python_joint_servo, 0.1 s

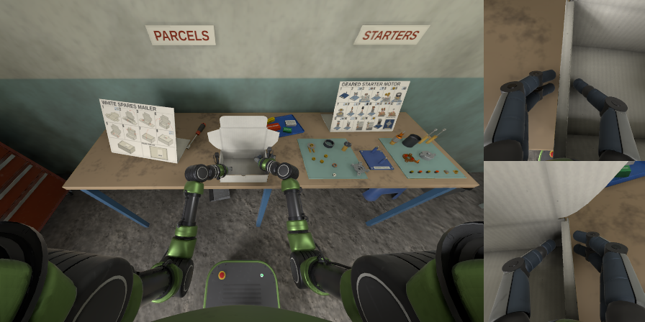R joints -4 4 101 46 -57 63, 670 -123 889, 83 0 -56, 0 -100 0, 27, tips 0 -22 146, 12 22 147, -12 21 146. L joints -6 1 110 38 -71 82, 604 110 874, 65 0 -76, 0 -100 0, 27, tips 0 23 145, 12 -21 146, -12 -22 146. Torso joints 592. Base. Head 0 53. Camera 107 0 1590, 61 0 -80, 0 -100 0
right.servo_j([-0.064, 0.070, 1.763, 0.802, -0.999, 1.108])
right.gripper.move(0.027)
right.move_thumb(0.000, -0.022, 0.146)
right.move_index(0.012, 0.022, 0.147)
right.move_middle(-0.012, 0.021, 0.146)
left.servo_j([-0.109, 0.020, 1.911, 0.661, -1.241, 1.423])
left.gripper.move(0.027)
left.move_thumb(0.000, 0.023, 0.145)
left.move_index(0.012, -0.021, 0.146)
left.move_middle(-0.012, -0.022, 0.146)
torso.move(0.592)
base.move(0.000, 0.000, 0.000)
head.move(0.000, 0.919)

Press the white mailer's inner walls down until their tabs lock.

right.servo_j([-0.065, 0.051, 1.739, 0.827, -0.956, 1.055])
right.move_index(0.012, 0.021, 0.146)
right.move_middle(-0.012, 0.022, 0.146)
left.servo_j([-0.112, -0.040, 1.927, 0.706, -1.076, 1.273])
left.move_thumb(0.000, 0.022, 0.145)
